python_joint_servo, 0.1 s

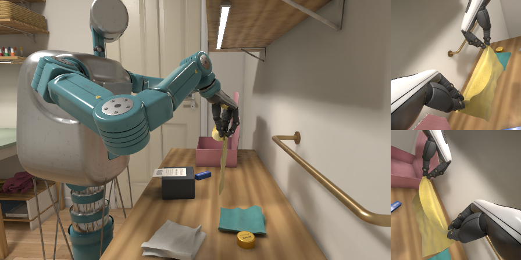R joints 74 38 -51 113 58 -86 31, 528 -125 234, 1 1 -100, 87 50 2, 0, tips 15 38 125, 22 50 125, 4 51 125. L joints 89 34 -71 110 60 -77 43, 530 69 234, 1 -1 -100, -86 50 -2, 0, tips 15 -37 126, 22 -49 125, 4 -50 127. Torso joints 259. Base. Camera 481 -845 378, -6 98 -19, 100 6 0
right.servo_j([1.292, 0.660, -0.899, 1.978, 1.004, -1.494, 0.548])
right.gripper.move(0.000)
right.move_thumb(0.015, 0.038, 0.125)
right.move_index(0.022, 0.050, 0.125)
right.move_middle(0.004, 0.051, 0.125)
left.servo_j([1.556, 0.596, -1.247, 1.918, 1.051, -1.339, 0.757])
left.gripper.move(0.000)
left.move_thumb(0.015, -0.037, 0.126)
left.move_index(0.022, -0.049, 0.125)
left.move_middle(0.004, -0.050, 0.127)
torso.move(0.259)
base.move(0.000, 0.000, 0.000)

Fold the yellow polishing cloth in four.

right.servo_j([1.316, 0.659, -0.884, 1.977, 1.030, -1.519, 0.546])
right.move_thumb(0.016, 0.052, 0.121)
right.move_index(0.021, 0.042, 0.123)
right.move_middle(0.004, 0.048, 0.124)
left.servo_j([1.580, 0.584, -1.231, 1.913, 1.075, -1.366, 0.757])
left.move_thumb(0.016, -0.052, 0.121)
left.move_index(0.021, -0.042, 0.123)
left.move_middle(0.004, -0.044, 0.124)
